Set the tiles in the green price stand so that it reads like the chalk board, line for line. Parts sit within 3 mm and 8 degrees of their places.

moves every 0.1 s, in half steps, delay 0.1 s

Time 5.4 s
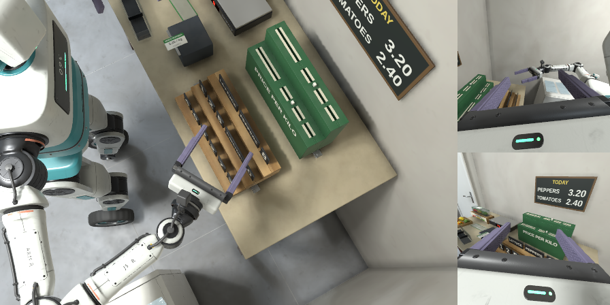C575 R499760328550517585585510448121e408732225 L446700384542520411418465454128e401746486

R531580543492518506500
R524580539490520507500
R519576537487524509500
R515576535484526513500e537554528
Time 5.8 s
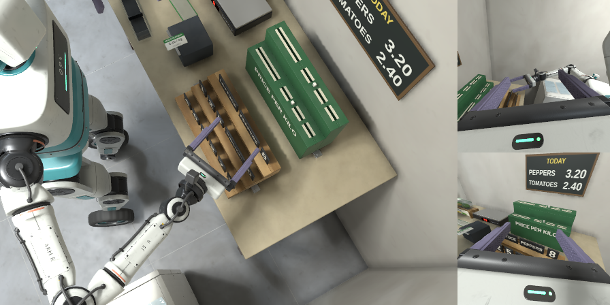C575 R505778337561526574575510435121e418741230 L446700384542520411418465454128e401746486

R514568531483526511500e540552534
R506568526482526514500
R506556521480528514500
R502552521479526513500
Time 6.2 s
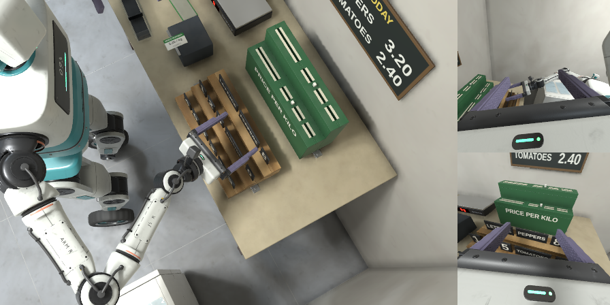C575 R507792343571542556559507420121e428751238 L446700384542520411418465454128e401746486

R500544518481520512500
R502534513485516510500
R502522508488514508500
R498516505492510506500
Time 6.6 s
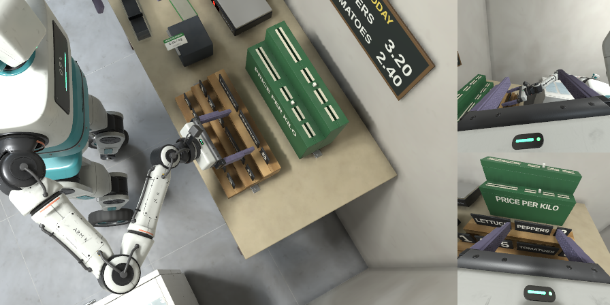C575 R507800346574553541548501412121e436755247 L446700384542520411418465454128e401746486

R497508504
hold
hold
R502500499
R505500502
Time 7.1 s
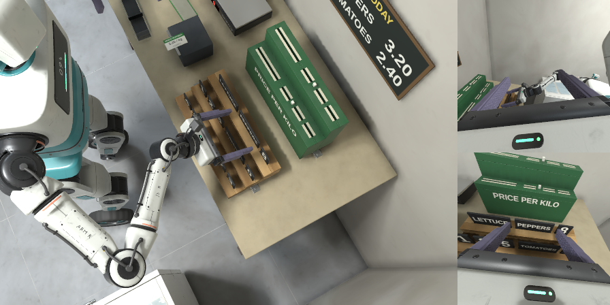C575 R507801347574555539546500411121e437756248 L446700384542520411418465454128e401746486

R509502504
R512504505
R511504504
R509502504
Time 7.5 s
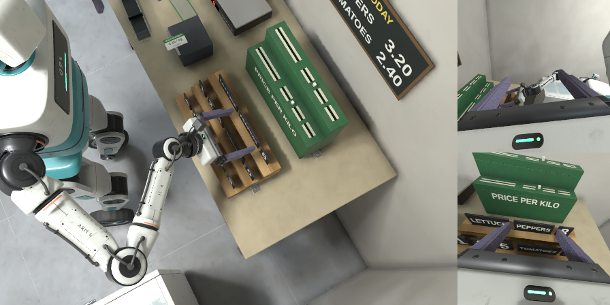C575 R509802348574555539546500411121e438756250 L446700384542520411418465454128e401746486

R509502504499498498500
R511502504
R511504504
R509506504
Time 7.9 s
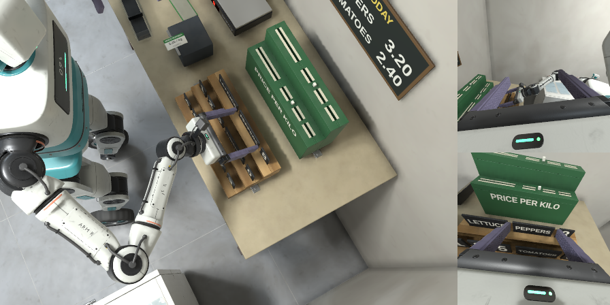C575 R511802349574554539547500412121e439756251 L446700384542520411418465454128e401746486

R507506505
R507506505
R509506504
R509506504
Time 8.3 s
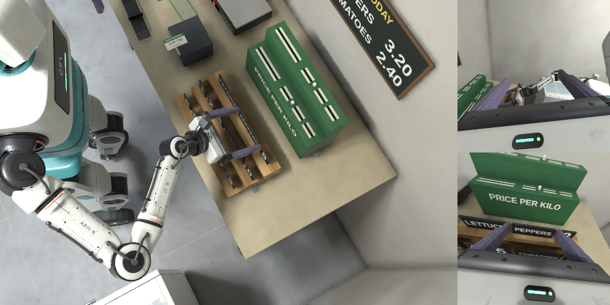C575 R513804350574554539547500412121e440757252 L446700384542520411418465454128e401746486

R508506503
R506506504
R509506504
R509506504
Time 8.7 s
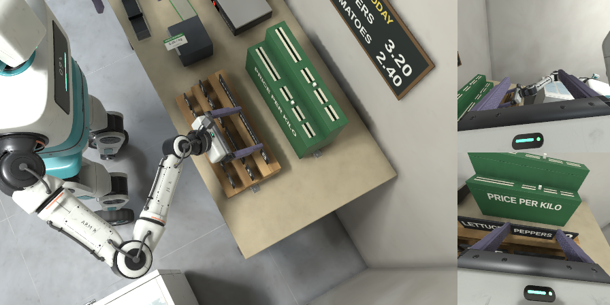C575 R515805350574554539547500412121e440758253 L446700384542520411418465454128e401746486

R506504504
hold
hold
R500500500500500500487
hold
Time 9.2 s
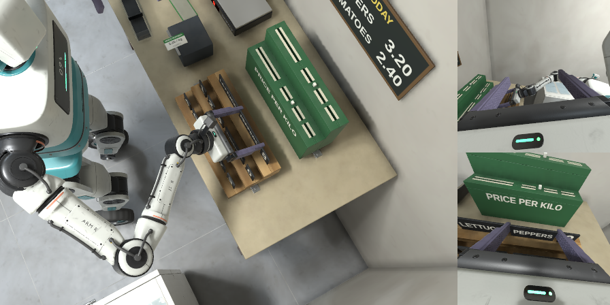C575 R516805351574554539547500412121e441758254 L446700384542520411418465454128e401746486

hold
hold
hold
hold
R500486500
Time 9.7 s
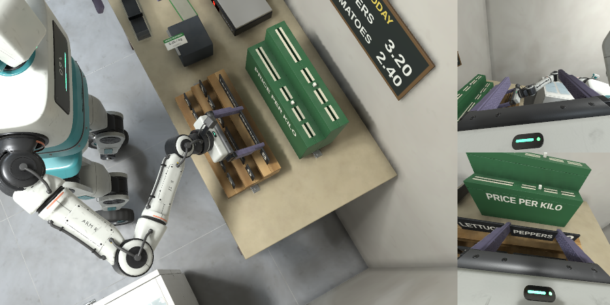C575 R516805351574554539547500412119e441758254 L446700384542520411418465454128e401746486

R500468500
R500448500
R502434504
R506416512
